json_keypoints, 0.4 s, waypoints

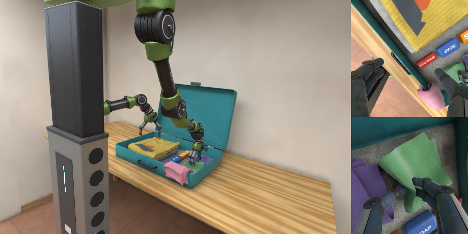R 544 -200 53, -35 0 -94, -91 23 34, 5, tips 0 -10 142, 12 12 145, -12 12 145. L 398 57 224, 0 0 -100, 73 -68 0, 99, tips 0 59 146, 12 -57 146, -12 -57 146. Base. Camera -536 -746 636, 81 54 -23, 56 -83 6
{"right": {"points": [585.2, -200.2, 165.4, 555.0, -202.9, 48.7, 532.2, -197.2, 57.1], "thumb": [0.0, -10.1, 142.3], "index": [11.5, 11.9, 144.9], "middle": [-11.5, 12.0, 144.8]}, "left": {"points": [398.1, 57.2, 344.5, 442.3, 16.7, 224.6, 354.6, 97.7, 224.3], "thumb": [0.0, 59.1, 145.6], "index": [11.5, -57.5, 146.4], "middle": [-11.5, -57.4, 146.4]}, "base": [0.0, 0.0, 0.000]}

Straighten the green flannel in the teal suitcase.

{"right": {"points": [587.1, -199.5, 150.6, 564.7, -201.3, 32.2, 546.0, -196.4, 37.4], "thumb": [0.0, 13.5, 129.0], "index": [11.5, -8.8, 134.9], "middle": [-11.5, -7.6, 135.7]}, "left": {"points": [397.9, 57.1, 344.5, 442.5, 16.4, 224.7, 354.3, 97.8, 224.3], "thumb": [0.0, 59.3, 145.6], "index": [11.5, -57.8, 146.3], "middle": [-11.5, -57.8, 146.4]}, "base": [0.1, 0.0, 0.000]}
